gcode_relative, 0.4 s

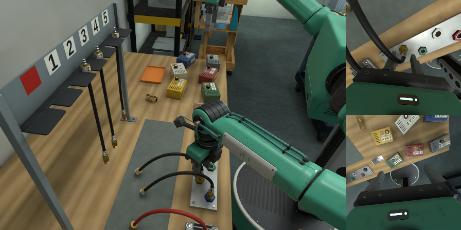R 572 -74 1115, 0 0 -100, 0 -100 0, 110. L 433 478 873, 0 0 -100, -43 -90 0, 40. Camera 379 922 1450, 25 -72 -64, -93 -35 4

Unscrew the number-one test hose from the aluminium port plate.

T2 G91 G1 X0.2 Y0.0 Z-25.9 A-0.2 B0.3 C-27.6 S32.5
